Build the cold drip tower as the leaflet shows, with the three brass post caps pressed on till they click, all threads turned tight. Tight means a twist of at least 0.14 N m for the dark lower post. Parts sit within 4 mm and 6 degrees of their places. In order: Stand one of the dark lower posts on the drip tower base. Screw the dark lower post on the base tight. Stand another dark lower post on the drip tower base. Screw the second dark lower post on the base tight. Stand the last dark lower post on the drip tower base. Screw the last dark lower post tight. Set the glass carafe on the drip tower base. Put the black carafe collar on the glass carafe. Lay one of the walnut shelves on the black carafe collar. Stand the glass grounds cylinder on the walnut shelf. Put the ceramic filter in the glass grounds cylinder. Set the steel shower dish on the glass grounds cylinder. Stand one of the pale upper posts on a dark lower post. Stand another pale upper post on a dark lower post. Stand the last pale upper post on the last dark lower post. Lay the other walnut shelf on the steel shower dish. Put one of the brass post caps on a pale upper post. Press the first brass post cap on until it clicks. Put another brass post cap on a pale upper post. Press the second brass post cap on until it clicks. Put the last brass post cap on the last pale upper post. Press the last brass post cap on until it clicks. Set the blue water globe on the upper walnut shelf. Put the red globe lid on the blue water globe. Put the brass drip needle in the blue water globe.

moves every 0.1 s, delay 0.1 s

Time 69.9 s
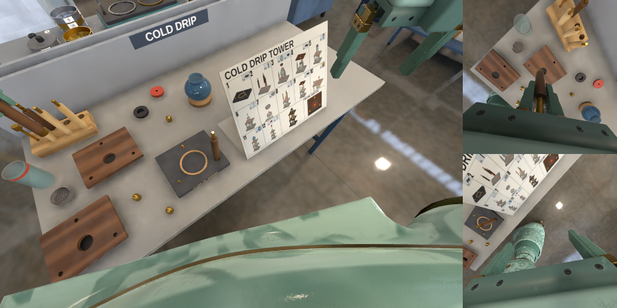C561 R556552319499600500600501508110e620521295 L382570316500600501525499597021e369512244

L500500500
hold
hold
L510503497500492500500
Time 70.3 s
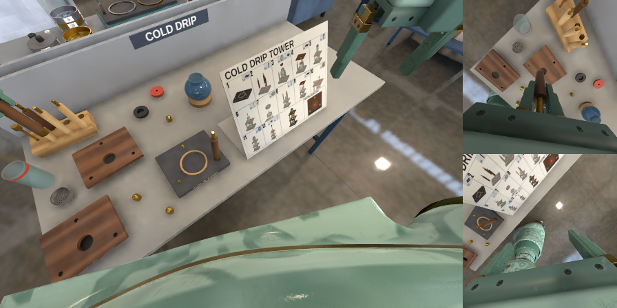C561 R556552318499600500600501508110e620521295 L382571316500600501525499597021e369512244

L523508494500482500500
L539512491500471500500
L551514489500462500500
L558515487500456500500
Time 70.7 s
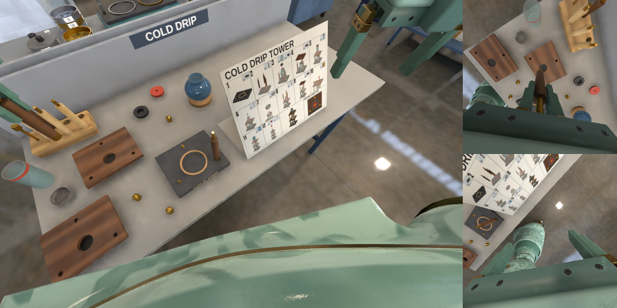C561 R556552318500600500600500508110e620521295 L394575313499600501492499600021e369514246

L562515486500453499500
L562516486500453499500
L562518486500453499500
L561520486501454499500e517511534
